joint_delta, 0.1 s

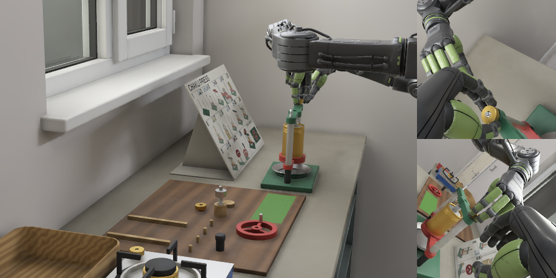R joints 53 31 -32 64 116 -84 -84, 553 -134 208, 11 59 -80, -15 80 58, 30, tips 15 25 124, 21 69 125, 4 70 125, -12 70 122, -28 72 109. L joints 89 21 -87 77 110 -60 -36, 520 -29 218, 1 -2 -100, -6 100 -2, 19, tips 16 -26 124, 24 -60 125, 7 -61 126, -10 -41 57, -22 -41 52. Torso joints 406. Base. Camera -394 1657 588, 57 -78 -25, -80 -60 2

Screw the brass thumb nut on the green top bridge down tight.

R501499500497500499498501t500500500i500501500m500500500r500500500l500500500 L473420557333578321202485t498487496i499508498m499507497r499499499l500500500 B500500500
